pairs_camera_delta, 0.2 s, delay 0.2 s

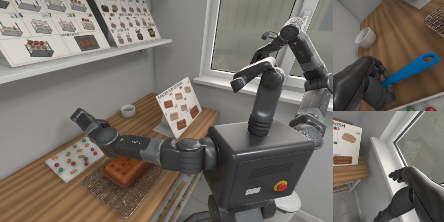R 498 -234 865, 0 85 52, -18 -51 84, 96, tips 15 -12 123, 21 106 124, 4 106 125, -13 107 122, -28 104 102. L -390 150 1011, 0 85 52, -47 46 -76, 6, tips 17 -32 107, 18 -60 108, 7 -45 63, -10 -43 56, -22 -42 51. Base. Camera 679, 0 -86 -52

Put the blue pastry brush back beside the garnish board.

R: position x=+0 y=+0 z=+0 | L: position x=+3 y=+22 z=+17 grip=-6 thumb thumb_x=+0 thumb_y=-5 thumb_z=-3 index index_x=+1 index_y=+10 index_z=-6 middle middle_x=+0 middle_y=+1 middle_z=+1 ring ring_x=+0 ring_y=+1 ring_z=+0 little little_x=+0 little_y=+0 little_z=+0 | base forward=+0 left=+0 turn_left=+0.0
